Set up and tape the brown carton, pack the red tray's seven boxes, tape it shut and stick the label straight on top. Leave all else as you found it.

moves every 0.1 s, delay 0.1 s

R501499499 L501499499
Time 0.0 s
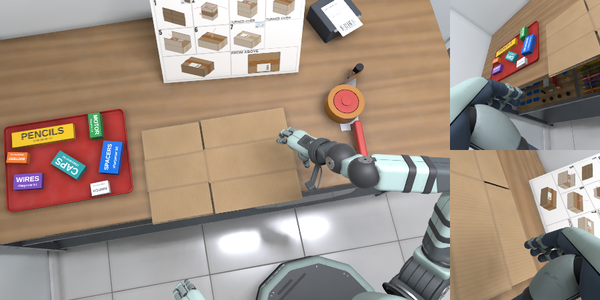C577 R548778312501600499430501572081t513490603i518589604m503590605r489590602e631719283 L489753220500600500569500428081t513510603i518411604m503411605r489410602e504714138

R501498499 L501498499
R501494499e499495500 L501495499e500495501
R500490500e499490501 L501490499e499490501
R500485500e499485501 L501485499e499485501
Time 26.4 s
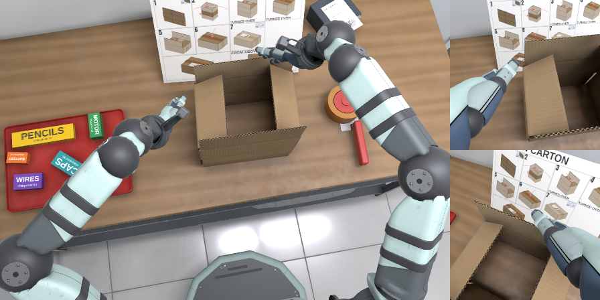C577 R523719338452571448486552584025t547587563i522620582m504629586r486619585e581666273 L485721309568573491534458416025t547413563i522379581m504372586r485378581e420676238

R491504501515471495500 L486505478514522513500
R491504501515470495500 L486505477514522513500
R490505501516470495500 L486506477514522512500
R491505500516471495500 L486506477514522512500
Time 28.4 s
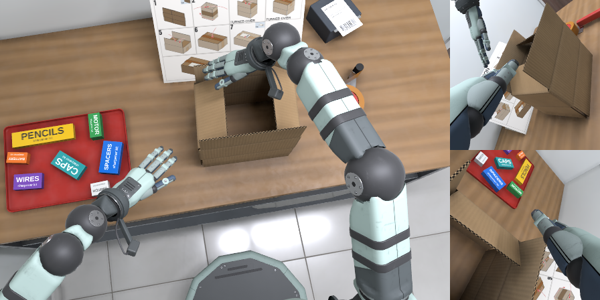C577 R512727341521598503403520517025t547587563i522620582m504629586r486619585e562668273 L462731279510599513442517420025t547413563i522379581m504372586r485378581e398692203

hold
hold
Rt501500500r500504496
Rt515489504i499498502m500499501
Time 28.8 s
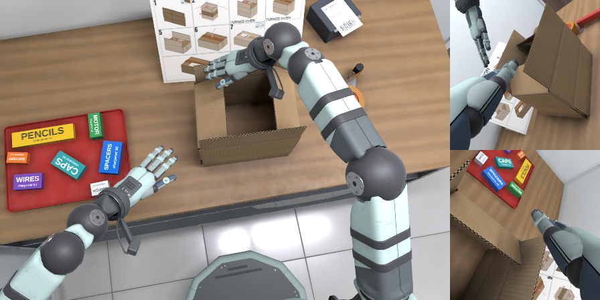C577 R512727341521598503403520517025t547587563i522620582m504629586r486619585e562668273 L462731279510599513442516420025t547413563i522379581m504372586r485378581e398692203

Rt525464517i498495505m500496502r500502497
Rt514434530i496492507m500488505r502495503
Rt482414531i497492506m500484504r504491505
Rt446415513m500490501r503493503
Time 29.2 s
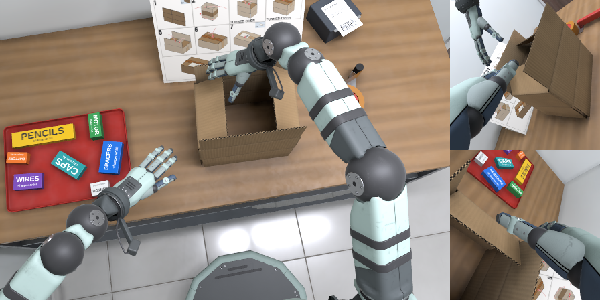C577 R512727341521598503403520517050t569557579i520616586m504623589r486620583e562668273 L462731279510599513442516420025t547413563i522379581m504372586r485378581e398692203

Rr502497501
Rt468470490i499499500m500498499r501497501
Rt487488492
hold
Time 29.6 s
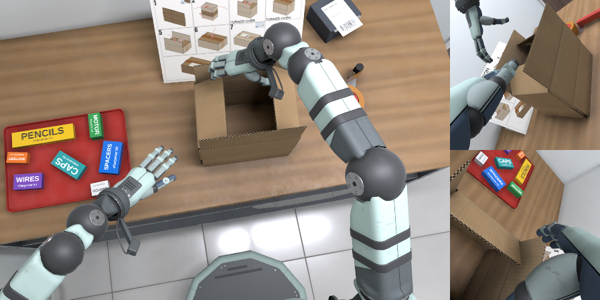C577 R512727341521598503403520517081t517472593i518610590m504612591r489612587e562668273 L462731279510599513442516420025t547413563i522379581m504372586r485378581e398692203

R499501498500500499500t496498497
R488510497501500492500t499499499
R479521496502500486500
R487531497502500489500
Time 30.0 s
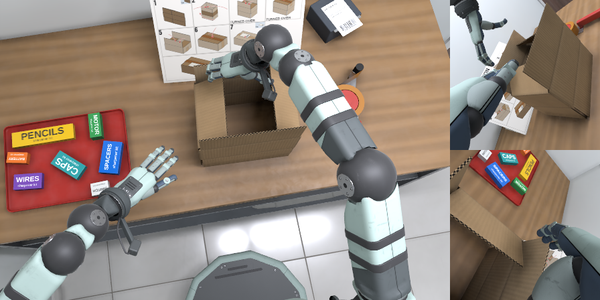C577 R509730341528596504405527517081t512469589i517610589m504611590r490611588e558669273 L463730279510599513442516420025t547413563i522379581m504372586r485378581e398692203

R504538499
R522537502
R530532503500500502500 L509499501501500500500
R523522503499499505500 L526501508502500499500
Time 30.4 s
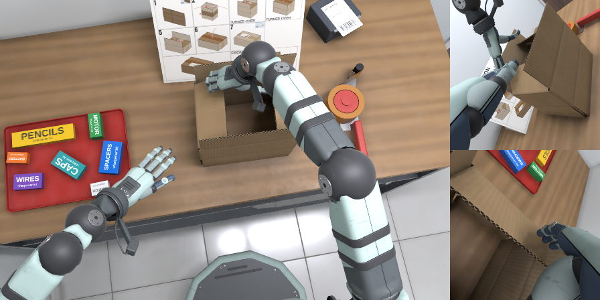C577 R512745341534594505407533517081t513469589i517610589m504611590r490611588e553673274 L462731279511599513442517420025t547413563i522379581m504372586r485378581e398691203

R512515502499497507500 L543504516503500498500e512485537
R506512503498496508500m499499501 L553506521504500498500e518482548
R506511503498496509500 L556506521504500497500e524483551
R506511502497496509500 L556505521504500497500e528486550
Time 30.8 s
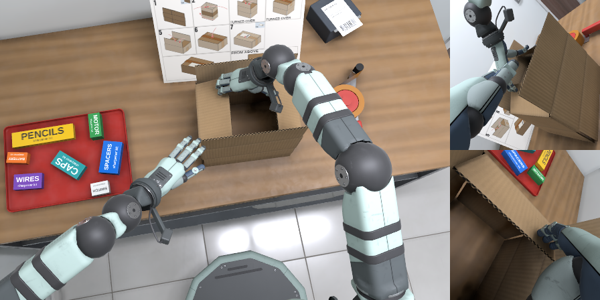C577 R516751342526597504404525513081t513469589i517610589m504612590r490611588e560676278 L478732285513598516443521421025t547413563i522379581m504372586r485378581e403686216

R506511502498496509500t499500500 L553506519505500497500
R504515503498493509500m500498502 L540513512505500497500
R502519505498490509500 L526520505504500497500
R500522506497488509500 L518524503504500497500
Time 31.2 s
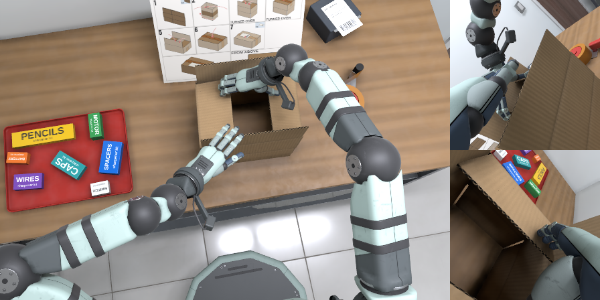C577 R518758344510599502401510503081t512468589i517610589m503611591r490611588e566683282 L500737294518596523444529422025t547413563i522379581m504372586r485378581e415681235

R499521506498489508500 L515523502504500498500
R500516503498493505500t499501500 L510514501503500499500
L504505500
R501503497t496501500
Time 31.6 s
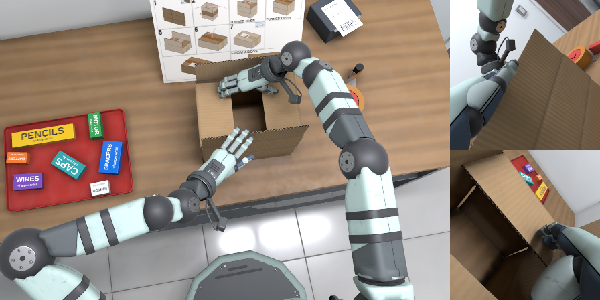C577 R517764347500600500400500491081t515468588i517610589m503611591r490611588e568699286 L506745295520594527445533424025t547413563i522379581m504372586r485378581e418687242

hold
Rm502498500 L500500500
L500509506
Rt497501501 L499517511
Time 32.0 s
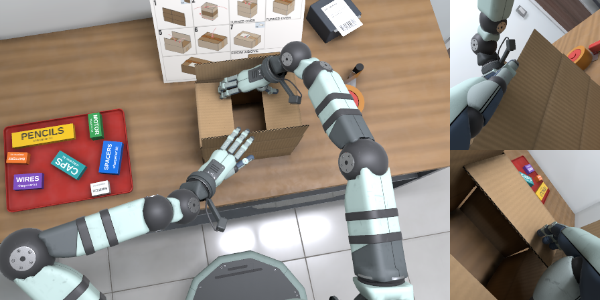C577 R517764347500600500400500491081t513469588i517610589m503611591r490611588e568700286 L506745295520594527445534424025t547413563i522379581m504372586r485378581e418687242

L498514514499500501500
L497507515498500502500e502507505
Rt497501501m501499501 L497506514496500502500m500504505r500501501
L497507515496500502500m500505506
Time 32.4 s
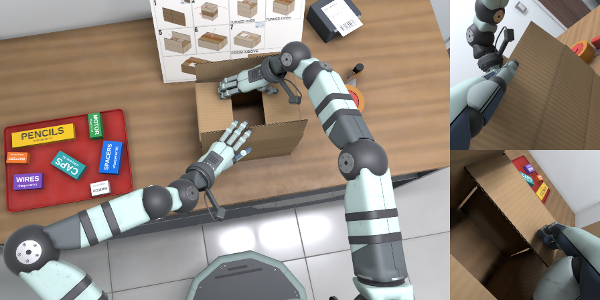C577 R517764347500600500400500491081t512469588i517610589m503610590r490611588e568700286 L505749301520594527445533424027t547413563i523379581m504367580r485378581e418691244

L496509518495500503500m500506507r500500501
Rm501499501 L495511521494500504500i499501501m500506508
R501502499500500500500t501501501 L496515521494500504500m500507509r500501502
L496518519494499504500i498501502r501503503
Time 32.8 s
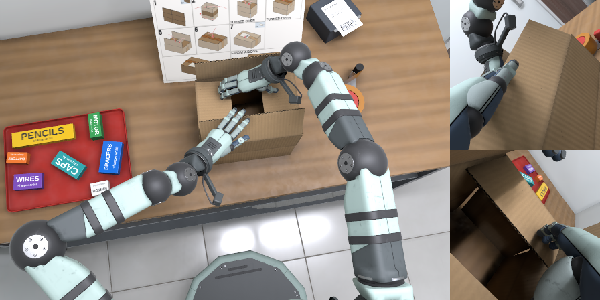C577 R517764347500600500400500491081t510469589i517610589m504610590r490611588e568700286 L503750308518596524444530423027t547413563i524379580m503368581r485376580e421691246

Rt501501501 L496521516494499505500i497502502r501503503
Rt501501501 L496524514494500505500
Rm499499501 L496526511494500504500i496502503m502508509
R500498498t501502503i500498502m498498503r500498501 L497525508494500504500m503508509r500499500
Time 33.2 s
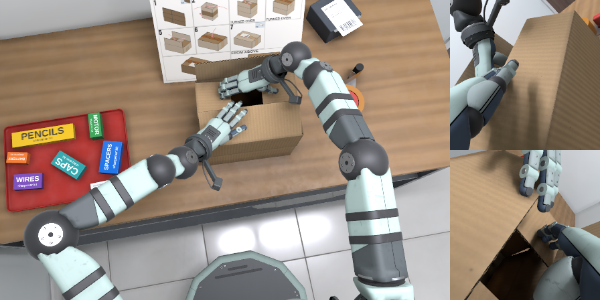C577 R517764347500600500400500491081t512469588i517610589m505611590r490611588e568700286 L502758317514597518442522421027t547413563i524378580m502369583r486379583e425693251

R500481497t500505505i500495505m498495505r500495504 L498517504i496503504m503508509r500499499
R500462496500501500500t500508507i500492507m498492507r500492507 Li496502502
R503454492500506500500t500511508i500490508m499489508r500490508 Li497503503
R507458485500512500500i500489507m500489507r500489508 Li498502502m502505504
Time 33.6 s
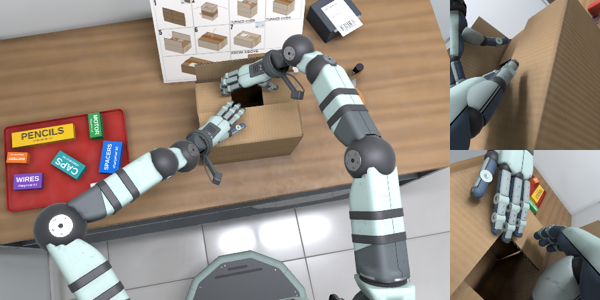C577 R517757347500600500400500491081t513473593i517606594m504606595r490606591e569694286 L501764319512598514442518421024t547413563i522379581m503374589r486379582e428696253

R515475478500515500500t500506504i500488507m500489507r500489507e524451481 Li499503503
R522492473500515500500t500504502i500489506m500489505r500489506 Lm501503503
R526501470500514500500t500504502i500489505m500488503r500488503 Lm501500500
R527502469500514500500t500506503i500489503m500488501r500488501 Lm501499500
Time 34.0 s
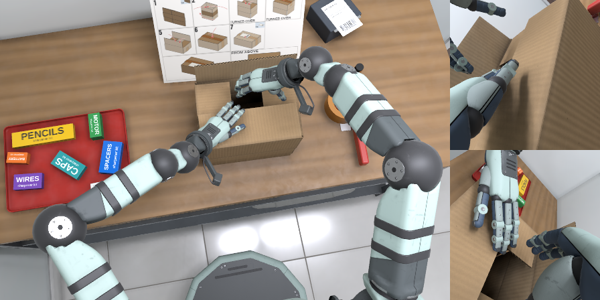C577 R525746337500600500401500514081t513483600i517591603m503591604r490591601e579673277 L501763319511598514442518421023t547413563i521379581m504376591r486378582e428695253

R526502469500513500500t500507503i500490501m500490500r500489500 Li500503503
R524504471499512500500t500507503i500491500m500490500r500490500 Lm500499498
R517515479499508500500t500508502i501491499m500490500r500494500 Lm500499499
R509525488t500509502i501496500m500495501r500494500 Lm500499498
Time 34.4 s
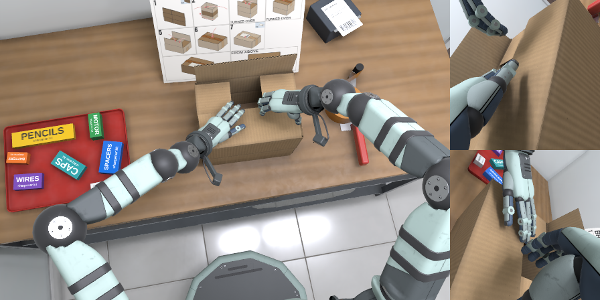C577 R535747325500600500405500533074t513491603i517577605m503577605r490577602e589661267 L501763318511598514442518421024t547413563i522380581m504374589r486378582e428695253

R503526496t500508501i500495500m500495500r500495500 Lm500500499
R500519499t500508500 L498499498m500500499
R499510499t500509500 L496485492499498501500i500502503m499499498e497492496
Rt500505500i500497500m500498500 L493469486499497501500i501502503m499498497e492484490
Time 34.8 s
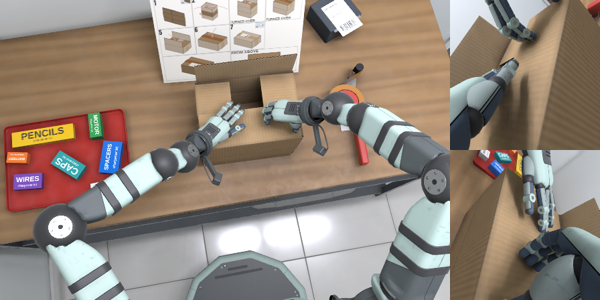C577 R537757324500600500406500533057t513501605i517571605m504571604r490572602e590664269 L501763318511598514442517420023t547413563i521381583m504374589r486378582e428695253

Rt501516500i500490499m500495500 L493459483500496500500i501499499
Rt501527497i500484498m500492500 L493459486499496500500i501498498
Rt501523497i500488499m500493500 L492463502498492501500i500498497
Rt499492500i500509501m500503501 L491467519498488501500
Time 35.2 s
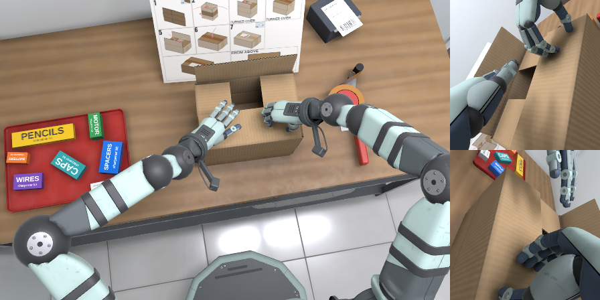C577 R536757323499600500406499533028t513522604i517559604m503566604r490571602e590664270 L497747313510599514447517417023t547413563i522380582m504374589r486378582e424687248

Rm500506501 L491469527498486501500i500499499
Rm500508502 L492471526498487501500
Ri500506500 L495481515499492501500
Rt500497500i500504500m500506502
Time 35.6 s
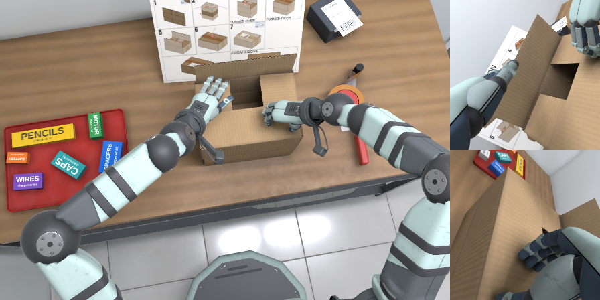C577 R537757324499600500406499533047t512510605i517569605m503569605r490571602e590664270 L494734323506599512464513408024t547413563i522379581m504374589r486378582e431678249

Ri500501500m500506501 L498499499
hold
Ri500499500m501507501
hold
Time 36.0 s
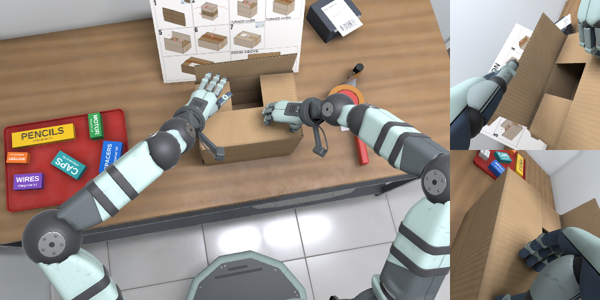C577 R537757324500600500406499533050t512508605i517571605m503569605r490571602e590664270 L493734324505599512464513407024t547413563i522379581m504374589r486378582e432677249

L500501500
L499501501
hold
hold
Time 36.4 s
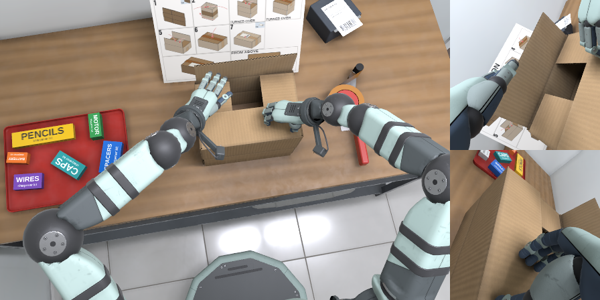C577 R537757324500600500406499534050t512508605i517571605m504570605r490571602e590664270 L493734324505599512464513407024t547413563i522379581m504374589r486378582e432677249

Rm500506502
hold
L502503510499500500500
L506509529498501501500e523511519
L509513544497502502500e536516527
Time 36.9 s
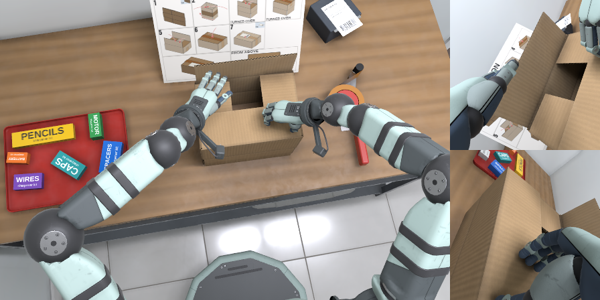C577 R537757323500600500406499534051t512508605i517571605m504572606r490571602e590664270 L494734326505599512464513407024t547413563i522379581m504374589r486378582e433677250

L511514549497502501500
Rm500504500 L509517536499501501500
L505523512
Rm499503500 L501521492
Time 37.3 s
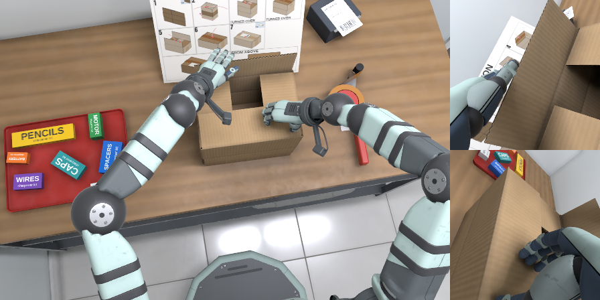C577 R537757324499600500406499533051t512508605i517571605m504573606r490571602e590664270 L498741344503600507462508408024t547413563i522379581m504374589r486378582e449684260

L500513482
Rm499502501 L500510478i500501501m500497496
Rm500502501 L501511478501500499500i500502503
Rm500501501 L501514480503500499500i500503504m500498497
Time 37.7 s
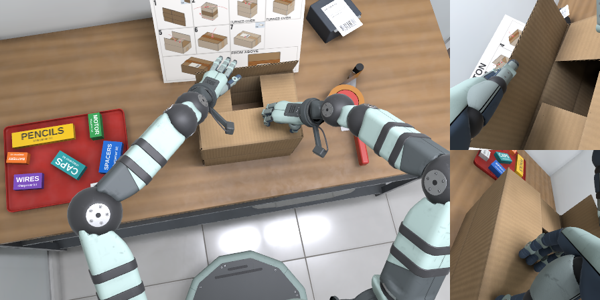C577 R537757323500600500406499533051t512508605i517571605m503572605r490571602e590664270 L499746339504599509462510408026t547413563i522377578m503372587r486378582e445686260

L501517480504501499500i500505506
L501519480504501499500m501499497
L501521480504500498500i501506506m501499497
Rm499501500 L501523481505500498500i500505506m500499497e485517497
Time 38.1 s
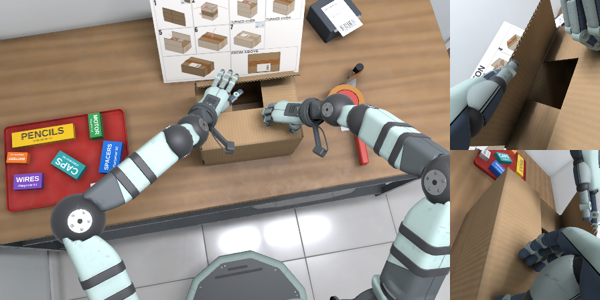C577 R537757323499600500406499533051t512508605i517571605m504572606r490571602e590664270 L500750333507598516462518409026t547413563i522377578m503372587r486378582e437688257

L502525482505500498500m500499496e487519498
L502527483505500498500e490519499
L501529485504500499500i500505505m500500497e492522500
Rm499501501 L500529485503500499500m500500501e492522499
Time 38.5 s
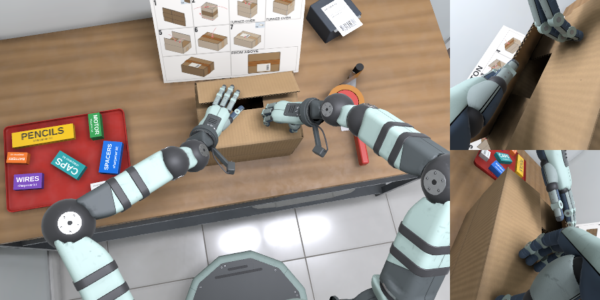C577 R537757323499600500406499533050t512508605i517571605m504571605r490571602e590664270 L502760326511596526463528411026t547413563i523378580m504371585r486378582e431694255

L498528483503501499500i500506507m500499501
Rm499501501 L495525487504502498500i500506507m500501503
L492521498506503498500i501506507m500501502r500501501
L491516504505504499500m500503504
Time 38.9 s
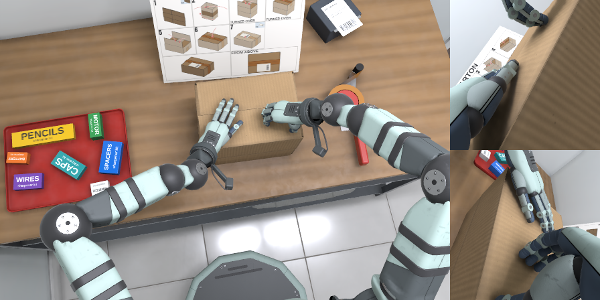C577 R537757323499600500406499533050t512508605i517571605m503571605r490571602e590664270 L502769321513594531464534413026t547413563i522379580m504369583r485377581e427703254

Rm499500500 L492513503501502500500t499500501m499503503
Rm500499500 Li499507507r498503503
Rm500498500 Lt498500502i498507507m498503503r498503503
Rm501498500 Lt499501502i498507508m498504505
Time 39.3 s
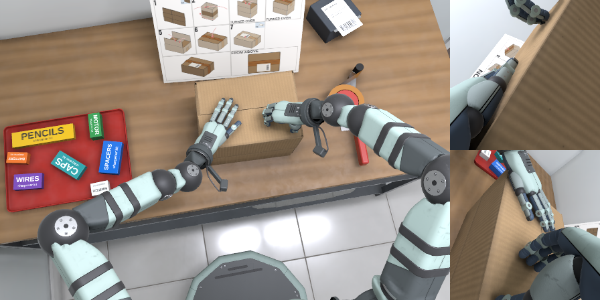C577 R537757323500600500406500533051t512508605i517571605m502573606r490571602e590664270 L501771323518590539462543418026t548413561i524378580m505369583r486377580e425706253

R499489500t500496500i500504500m501502500r500504500 Lt497500502i498508508m498503504
R499471499t500495500i500505500m501504499r500505500 Li498508509m498504505r498503504
R513472500504497498500t500503500i500497500m500497500r500497500 Lt498501502i497509509m498505506
R538495502512492494500t501509500i500494500m500496500 Lm498506506r498503504
